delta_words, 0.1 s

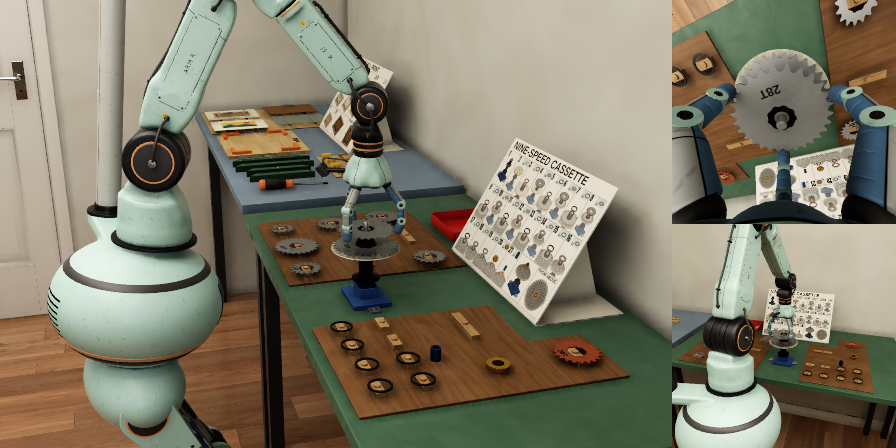R 55 563 1577, -2 100 0, 57 1 82, 111, tips 0 -66 147, 54 31 147, -55 31 147. Base. Camera 718, 0 33 94, 100 1 0

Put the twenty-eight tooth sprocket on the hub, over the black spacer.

R down 11 tipaway 0 close 15t500502501i495498500m504498500
